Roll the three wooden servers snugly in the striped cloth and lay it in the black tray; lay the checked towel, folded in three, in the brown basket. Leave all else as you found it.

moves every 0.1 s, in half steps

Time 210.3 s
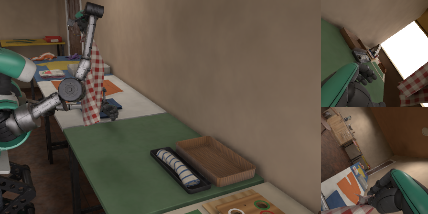C519 R418538627498577564437449559000t515539625i524550626m504550625r487547622l472549610e419587554 L431651668476491403403500524054t515488625i521419625m504418625r487418622l472416609e341655690

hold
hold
R495498497500494500500 L492502478500510500500
R489498493500488500500 L486504455500518500500e513516481
R488498492500486500500 L481506433500526500500e517520476
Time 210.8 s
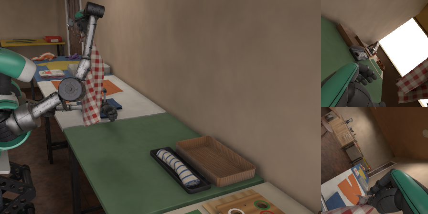C519 R417537626496577564435449557000t515539625i524550626m504550625r487547622l472549610e419586555 L429651664470491405405500531054t515488625i521419625m504418625r487418622l472416609e342656689

R488498492500486500500 L479508424500530500500
R486496493500486500500 L478508420500534500500
R486496493500484500500 L480506418500534500500
R488498492500484500500 L482504422500532500500
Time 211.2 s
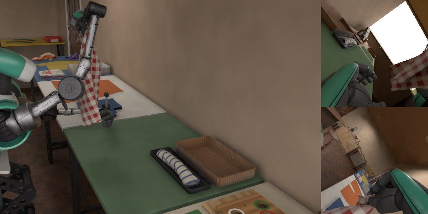C519 R415537625490577563430449551000t515539625i524550626m504550625r487547622l472549610e418585557 L425653650451491413413500549054t515488625i521419625m504418625r487418622l472416609e346658683

R487498490500486500500e497490500 L484504427500530500500
R486498493500486500500e496490495 L489502434500528500500
R486496493500486500500e494490499 L491500435502528499500
R486498493500484500500e493492504 L492500434502528499500e539484468
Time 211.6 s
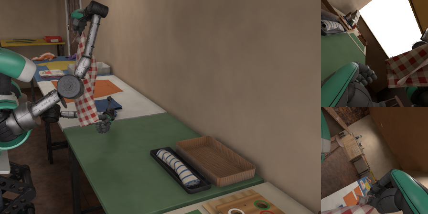C519 R411537623483577562425449542000t515539625i524550626m504550625r487547622l472549610e417584557 L421654634432491427427500568054t515488625i521419625m504418625r487418622l472416609e353658676

R486498493500484500500e494492502 L494500435500528500500e540482464
R489498493498486501500e493490504 L496500444500524500500
R489496493498488501500e493490504 L494500455500520500500
R492498496500492500500 L495500475
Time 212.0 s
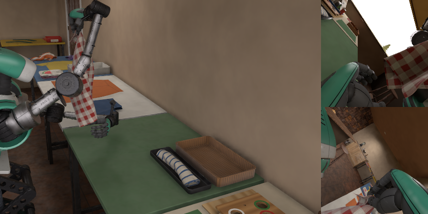C519 R409536622476577559421449534000t515539625i524550626m504550625r487547622l472549610e415582557 L419654622420491441440500580054t515488625i521419625m504418625r487418622l472416609e360655669

hold
L500500500500500500500
hold
hold
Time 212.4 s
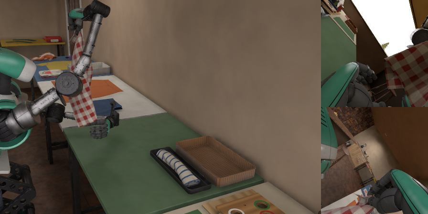C519 R408536622475577559420449533000t515539625i524550626m504550625r487547622l472549610e415582557 L419654621419491442442500581054t515488625i521419625m504418625r487418622l472416609e361655668

hold
hold
hold
hold
